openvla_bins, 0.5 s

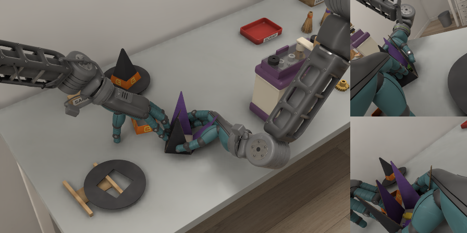R 18 41 1102, -91 26 33, 6 -69 72, 75, tips 15 3 125, 21 93 126, 4 92 125, -12 94 121. L -81 48 1100, 18 72 67, -98 9 17, 96, tips 16 12 123, 21 -106 124, 4 -107 125, -13 -107 121. Base. Camera 826, 0 -72 -69

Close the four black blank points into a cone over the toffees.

127 128 125 128 128 128 202 128 127 128 128 128 128 128 129 128 128 128 128 128 129 129 128 128 128 255 128 128 128 128 128 128 128 128 128 128 128 128 128 128 128
